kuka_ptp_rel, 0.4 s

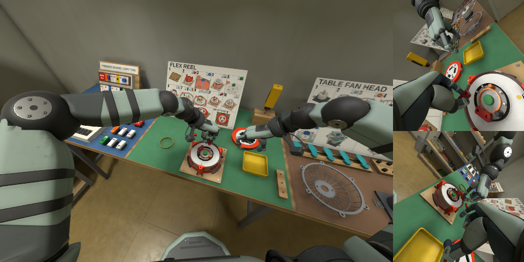R joints 146 66 52 120 52 -29 -89, 417 -219 119, 1 0 -100, 43 90 0, 38, tips 12 4 96, 12 74 96, 5 36 62, -9 33 55. L joints 123 12 62 92 27 -25 -70, 479 -80 95, 0 0 -100, -20 98 0, 3, tips 13 -27 104, 13 -49 105, 5 -37 59, -8 -34 53. Torso joints 638. Base. Camera 134 -6 520, 69 -4 -72, -6 -100 0

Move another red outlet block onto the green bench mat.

R: PTP_REL {A1 0.07, A2 0.08, A3 0.02, A4 0.11, A5 0.05, A6 0.03, A7 0.03}
R: GRIP(38.1)
L: PTP_REL {A1 -4.30, A2 -5.75, A3 -5.49, A4 -21.57, A5 -0.89, A6 -8.67, A7 -1.93}
L: GRIP(0.3)
L: SET_middle({middle_x 0.1, middle_y -0.1, middle_z -3.5})
L: SET_ring({ring_x 0.0, ring_y 0.0, ring_z -2.9})
